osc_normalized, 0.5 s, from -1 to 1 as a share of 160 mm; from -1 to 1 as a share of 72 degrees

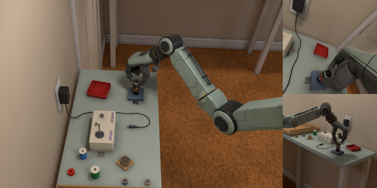R 744 -214 94, 0 1 -100, 100 -4 0, 15, tips 19 32 149, 21 81 150, 8 52 89, -14 48 79. Camera 303 714 1051, 29 -64 -71, -89 -45 5

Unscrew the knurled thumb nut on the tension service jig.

[0.004, 0.003, 0.001, -0.004, -0.001, -0.553, 0.73, 0.000, 0.000, 0.000, 0.000, 0.000, 0.000, 0.000, 0.000, 0.000, 0.000, 0.000, 0.000]
